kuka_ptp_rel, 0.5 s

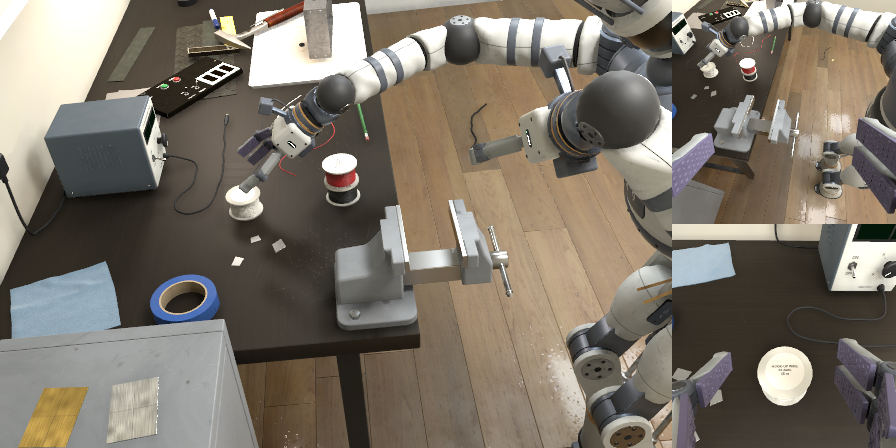R joints 110 29 87 62 -126 -45 -131, 730 -218 845, 79 0 -61, 0 -100 0, 95. L joints 150 72 99 98 147 92 -29, 321 223 1137, 12 -77 -63, -98 -17 3, 120. Torso joints 386. Camera 527 970 1639, 3 -78 -62, -99 4 -10

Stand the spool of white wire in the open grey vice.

R: PTP_REL {A1 -4.68, A2 -7.27, A3 -2.18, A4 -15.27, A5 3.44, A6 8.91, A7 -4.99}
L: PTP_REL {A1 0.04, A2 0.04, A3 0.02, A4 0.07, A5 0.02, A6 0.00, A7 0.05}
